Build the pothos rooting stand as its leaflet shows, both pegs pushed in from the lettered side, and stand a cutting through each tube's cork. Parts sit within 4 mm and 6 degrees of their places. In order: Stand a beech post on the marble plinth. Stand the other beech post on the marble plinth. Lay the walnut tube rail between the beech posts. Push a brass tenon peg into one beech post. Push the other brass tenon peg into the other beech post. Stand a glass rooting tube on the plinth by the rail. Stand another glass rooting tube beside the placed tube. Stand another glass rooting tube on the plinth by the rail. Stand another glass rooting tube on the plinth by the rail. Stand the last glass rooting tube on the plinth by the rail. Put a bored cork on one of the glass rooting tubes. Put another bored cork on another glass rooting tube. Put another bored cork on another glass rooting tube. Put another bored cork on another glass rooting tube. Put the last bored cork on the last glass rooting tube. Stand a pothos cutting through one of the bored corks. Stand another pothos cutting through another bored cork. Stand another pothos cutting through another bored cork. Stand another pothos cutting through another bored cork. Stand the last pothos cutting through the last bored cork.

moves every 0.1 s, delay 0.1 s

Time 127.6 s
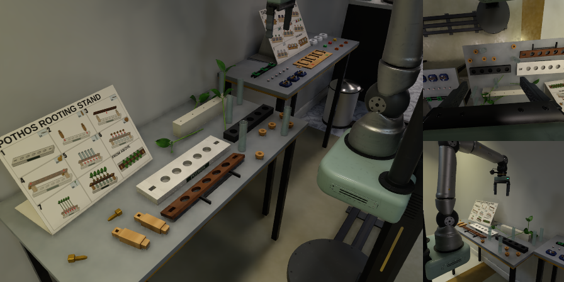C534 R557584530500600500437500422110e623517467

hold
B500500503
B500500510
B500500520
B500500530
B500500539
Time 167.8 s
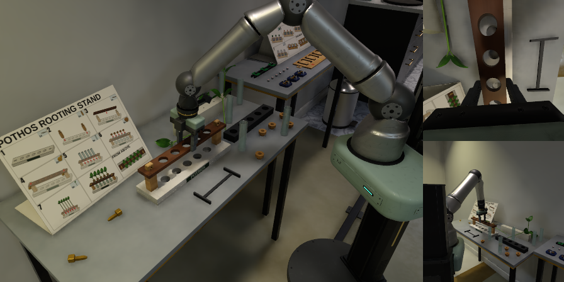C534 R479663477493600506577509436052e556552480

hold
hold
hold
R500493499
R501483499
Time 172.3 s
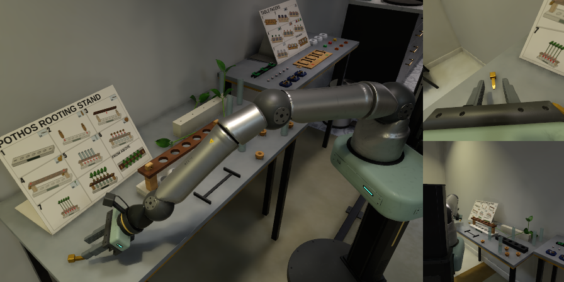C534 R418680386416553487485500599038e536599425

hold
hold
hold
hold
R495502500
R491504499
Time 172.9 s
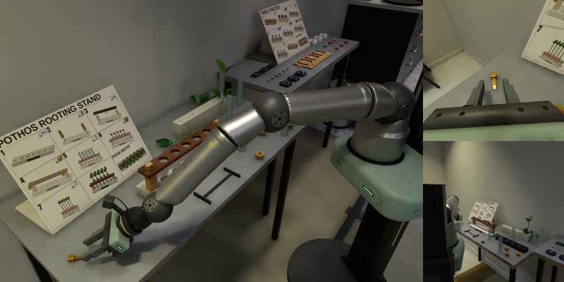C534 R417681385416553486483500599038e536601425

R491505498e500518496
R492503498
R493504499
R493503498
R494504498
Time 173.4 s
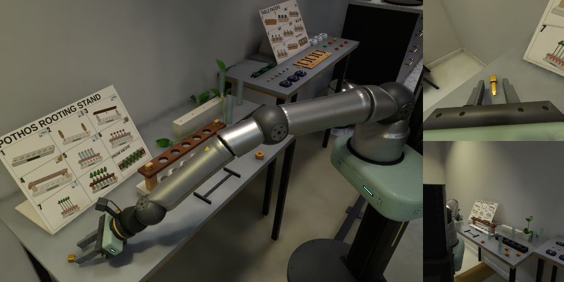C534 R412683385416553486484500599038e536610423

R495504499
R496504499
R496504500
R496504500
R497503500
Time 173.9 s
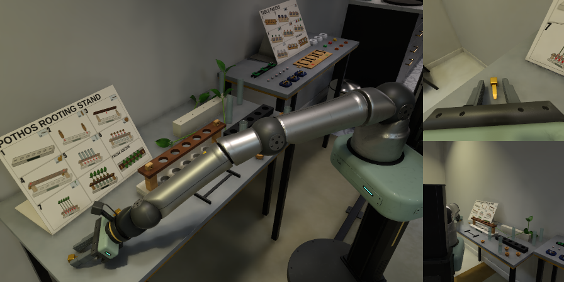C534 R410685384416553486483500599038e536619425

R498502500
hold
hold
R500500500500500500462
hold
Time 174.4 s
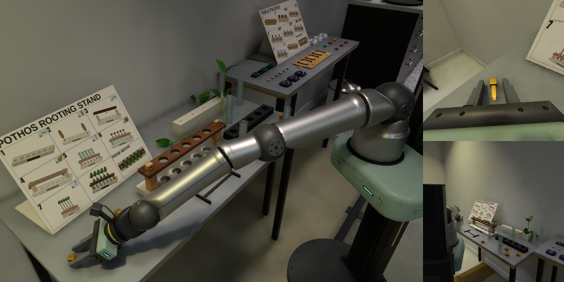C534 R409686384416553486484500599038e537624425

hold
hold
R500498500
R501491500
R501483499500499500500
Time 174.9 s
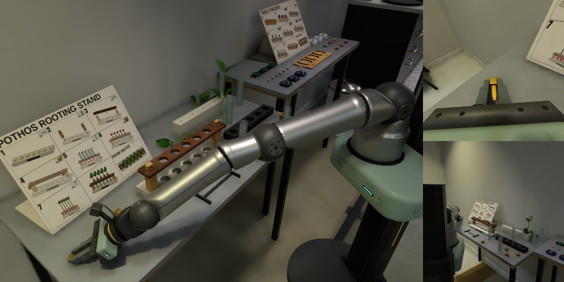C534 R409686384416553486483500599015e537623425

R505484500501497500500
R509491503500495500500
R512494505500495500500
R513496506500495499500
R516496505500493499500
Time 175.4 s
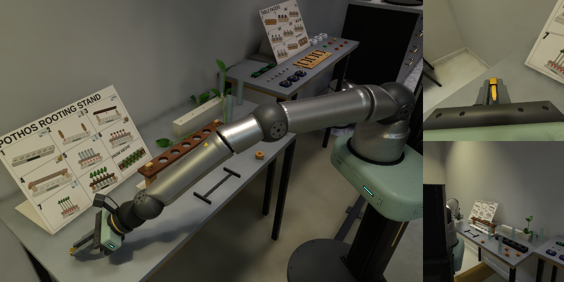C534 R412679385417553481477499597015e536606426

R521497504500490499500
R525497504500488500500
R529498506499487500500e495495563
R535499508499484500500e498504572
R540500510500482500500e503512574
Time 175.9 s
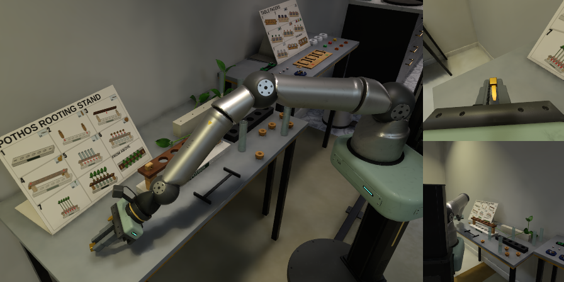C534 R425678388423554466460500592015e532597451

R542501510499481501500e508515568
R541502510499481501500e511515558
R540503510500482500500e512511547
R534505508500485500500e511510535
R524509506500489500500e508511523
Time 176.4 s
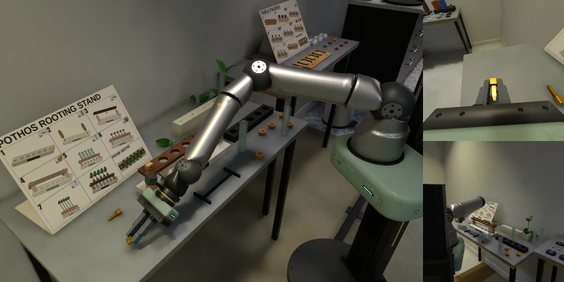C534 R448678393438553442432499573015e537602485

R514508504500494499500
R506504502
R502501501500499500500
hold
hold
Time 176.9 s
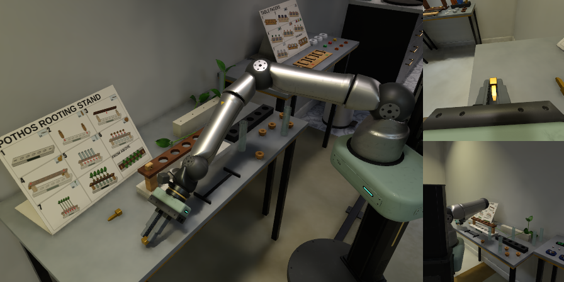C534 R456681395445553436424500565015e539605492

R499506500
R499510500
R499511500
R499509501
R500506500
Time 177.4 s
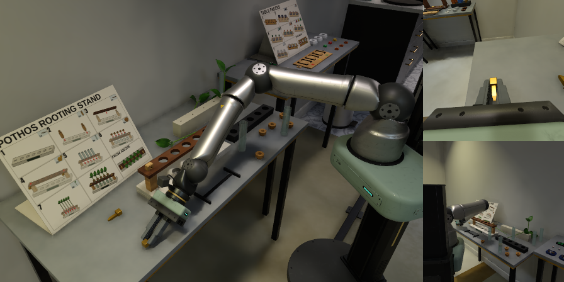C534 R455684395445553436424500565015e539608492

hold
hold
R501501500500500500511
hold
R500501500
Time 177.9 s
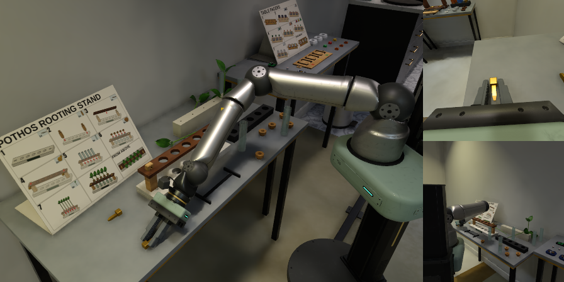C534 R455686395445553436424500565026e539610492

hold
R503497504
R510491511e508495517
R511488515500502499500e510496521
R508490512501506498500e508499516
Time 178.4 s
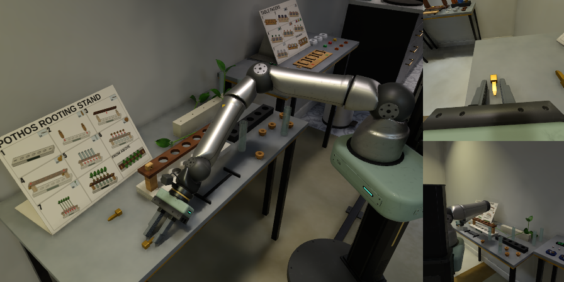C534 R458684398444553436424500565026e541609495

R505494508503510498512e504500510
R503496506503514497500
R501496506503517496500
R502497505504517495500
R502496505503517495500
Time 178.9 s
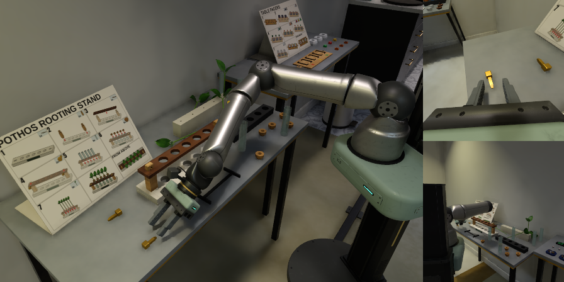C534 R460680403434560454443500582038e543609500

R502496505503518495500
R502496505503518495500
R502496504502518495500e494498487
R502496504502518495500e493499484
R503495503502517494500e493496483
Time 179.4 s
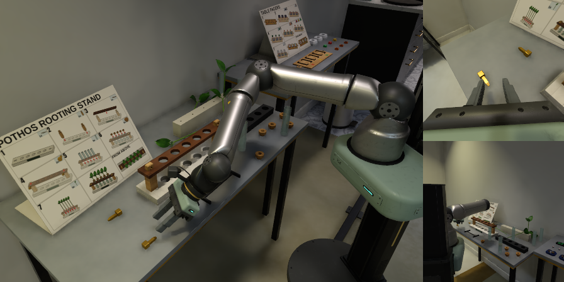C534 R462678405429568480474501596038e540607494

R502495502501517494500
R502496502501518495500
R502495501501518495500
R502495501500518494500e494499481
R501496501499518494500e494501480
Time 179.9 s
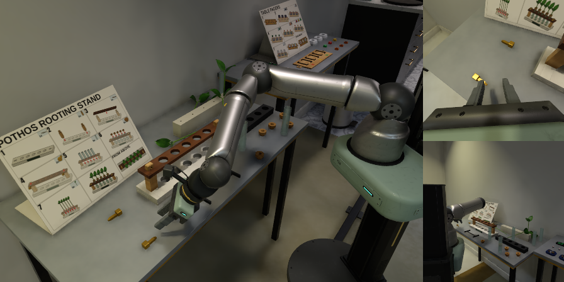C534 R463675407435576505508500600038e536604484

R501497499499517494500e494502479
R501497498499517494500
R501498498498518495500
R500498498498518495500e496505480
R499498497498518495500
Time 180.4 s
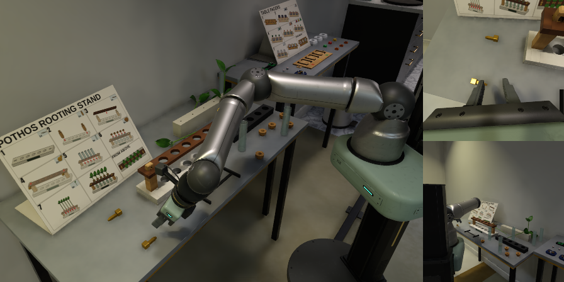C534 R464674406448583523541501591038e533605473

R499499496498517495500
R500499496497517495500
R499500496496517496500e498507482
R498500496496518496500e498510480
R499501496496518496500
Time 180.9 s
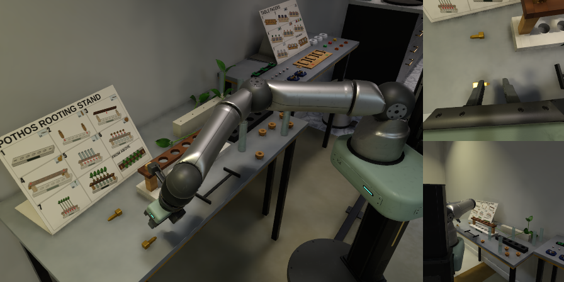C534 R463673404466588532569501572038e532608461

R499501496496517496500
R498501496496517497500
R498501495496517497500
R498501495495517497500
R498502495495517498500e501507484
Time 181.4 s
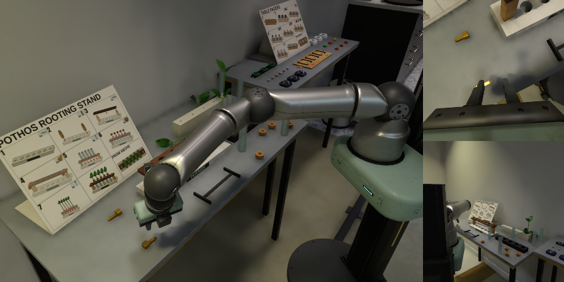C534 R462674401484593533590500545038e531610451

R497502496495518498500e502508484
R497501495495518499500
R497501495494517499500
R497502495494517499500
R497502495495517500500
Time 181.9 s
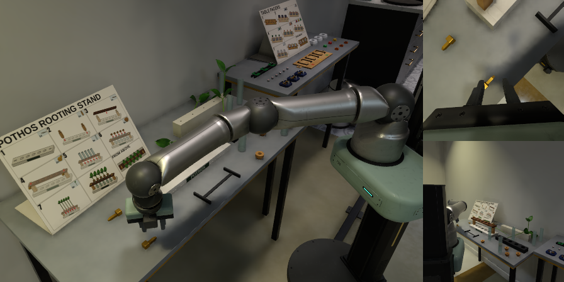C534 R461675399497597526599500512038e532613442

R497502495495517500500
R496502495494518500500
R495502495494518501500
R495502495495517502500
R496502496495517502500
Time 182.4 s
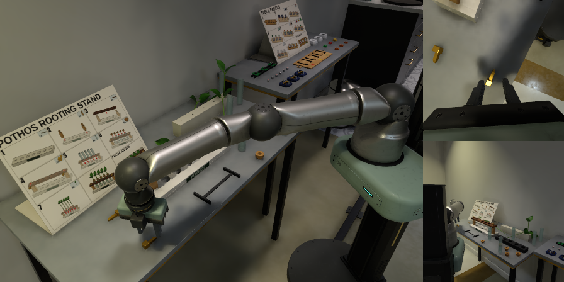C534 R458676396503599515597500477038e533614435

R495502496494518502500
R494502496494517502500
R495502496495517502500
R495502497496517503500
R495503498496514503500e498505509
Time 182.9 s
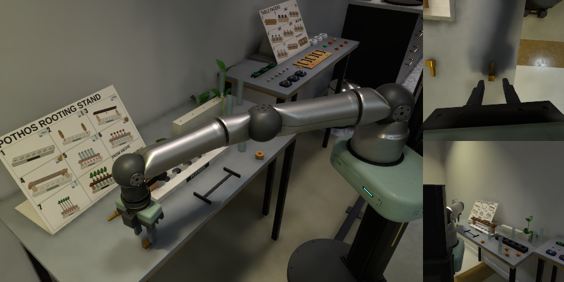C534 R456677394503600504584500446038e533615435

R495504499497510502500e500506504
R497504499498506501500
hold
hold
hold
R499511501
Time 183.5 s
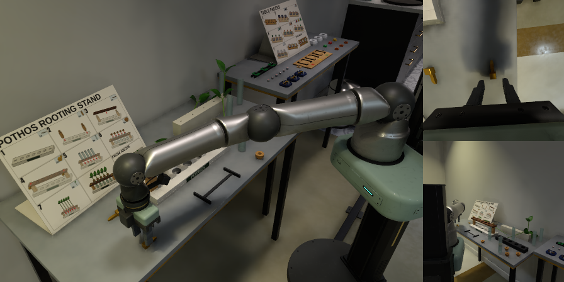C534 R454678393500600500576500435038e533617437

R499521501
R500522500
R500516499
R500509500
R500503500
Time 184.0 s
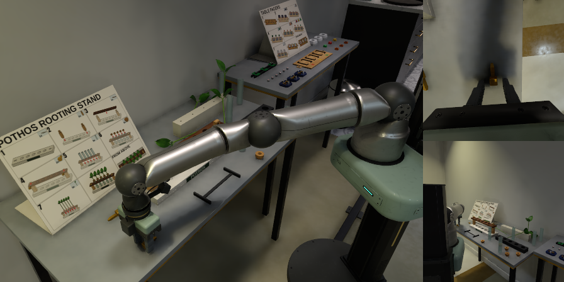C534 R454687393500600500576500435038e534621435

hold
R500500500500500501462
hold
hold
hold
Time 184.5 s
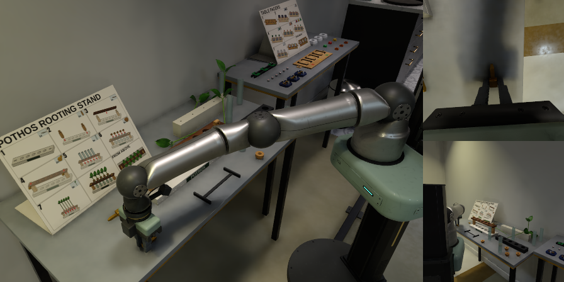C534 R454688394499600500576500435015e533621436

R500498500
R500491500
R500483501500498500500
R502482505500493499500
R503485510500489499500
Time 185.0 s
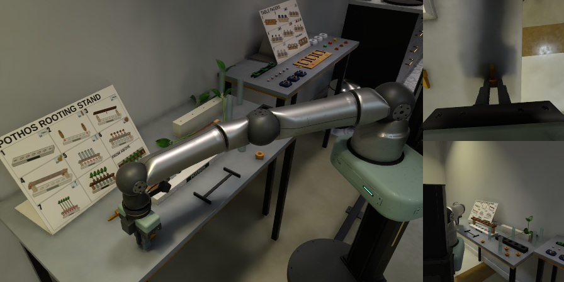C534 R454684393499600500577501436015e533619438

R503487513500485500500e497497525
R504488514500482500500e498499526
R505489514500482500500e498498525
R505488515500482500500e499495525
R506489516500482499500e500495523
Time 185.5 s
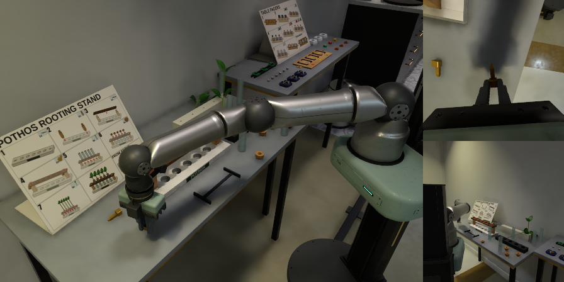C534 R456677400499600500592501461015e531617451

R505489516500482499500e501496521
R505489516500482500500e501497522
R505489517500482500500
R505490517500482500500
R505490517500482500500
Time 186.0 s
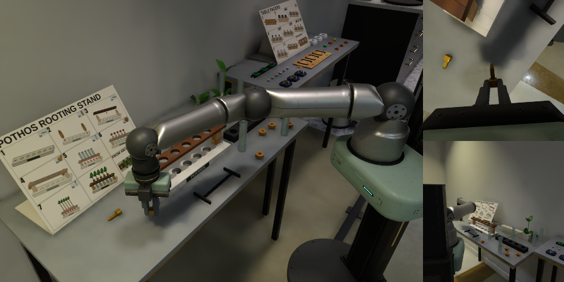C534 R459670409500600500600500496015e532614463

R505490517501482500500
R505490517500482500500e503496519
R505491517500482499500e502498518
R505491518500482499500e503497517
R505491518500482500500
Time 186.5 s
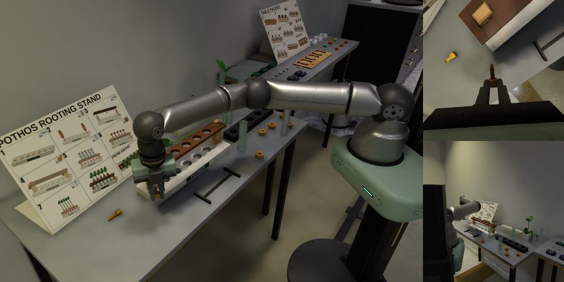C534 R462665419500600500595500531015e533612474

R504492518500482500500
R503493518500483500500
R503493517500483500500e504500515
R503495518500482500500
R502498517500483500500
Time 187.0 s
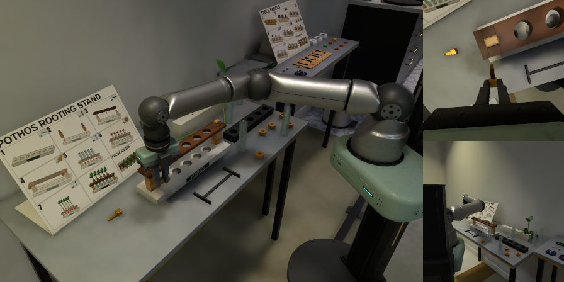C534 R464660429500600500579501562015e536610484

R499500515501488500500
R497502511501492500500
R498502506500496500500
hold
hold
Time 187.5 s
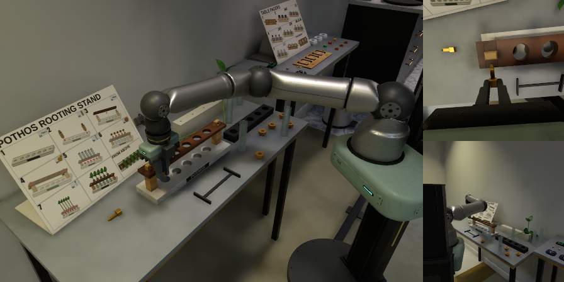C534 R464661436500600500564500577015e538609488

R500500500
R499500501
R497500503
R494501504
R493501506
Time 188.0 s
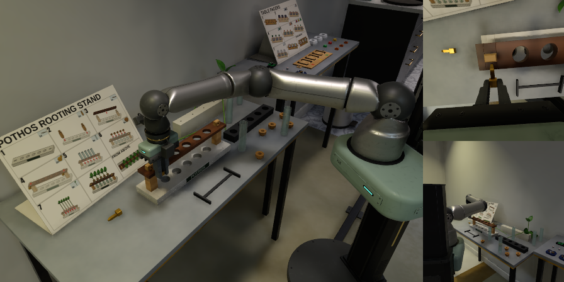C534 R463661437500600500564500577015e538609488

R492500506
R490499508e498502495
R489500509
R491500508
R493499506
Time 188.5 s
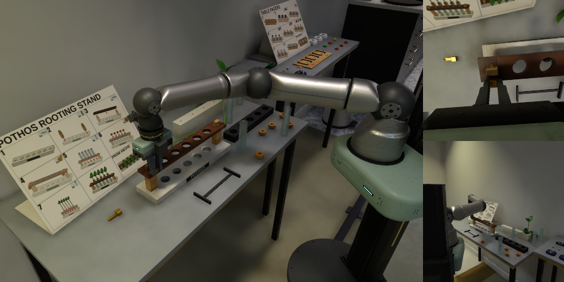C534 R458661441500600500564500577015e537609486

R496500504
hold
hold
hold
R499500500500500500511
hold
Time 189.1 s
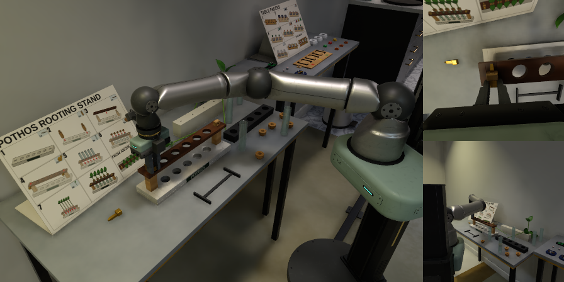C534 R456661442500600500564500577015e536609485

hold
hold
R500494500
R500482500
R501478499500502500500
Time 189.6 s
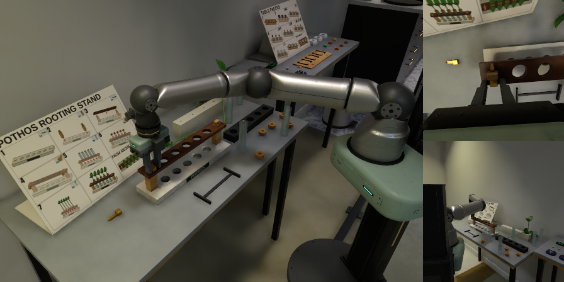C534 R456659443500600500564500577026e536608485

R502483497500505500500
R501489496501510500512e499498496
R501493496501515501500
R501496495501517501500
R502496495501518501500
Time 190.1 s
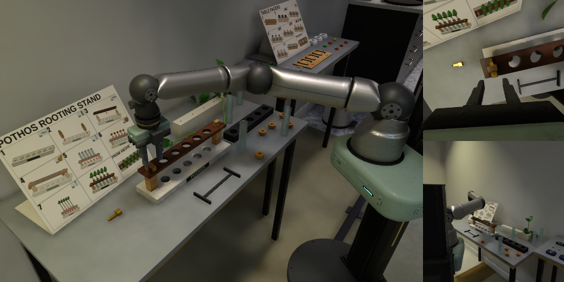C534 R457651441499600501577500564038e536604484

R502497494501518500500
R501498495501518500500
R501498495501519501500e499500497
R501498495501519501500e499501496
R502499495501518500500e499499495
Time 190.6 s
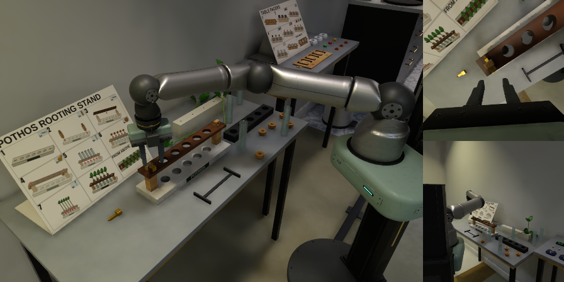C534 R458650438498600504595500532038e536603482

R502499494501518500500e498499494
R501499494501518500500e498499493
R501501494502518500500e499499493
R501501494502518500500e498501492
R501501494501518500500
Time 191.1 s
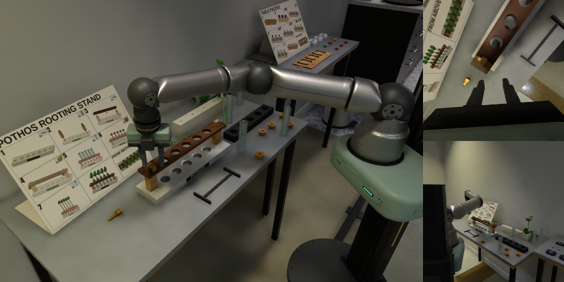C534 R458649435500600507600500497038e535602478

R501501494501518500500
R501501495501519500500
R501501494501519499500
R501502494502518499500
R501503494502518500500e499496492
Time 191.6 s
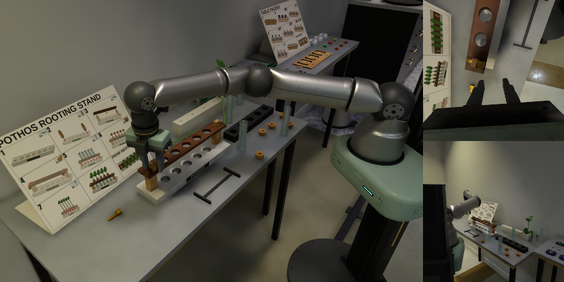C534 R459650431504600508592500461038e534602474

R500503494501518500500e499495491
R500502494501518499500e498498488
R500502494501518499500e498502489
R500503495501518499500
R500504495501518499500
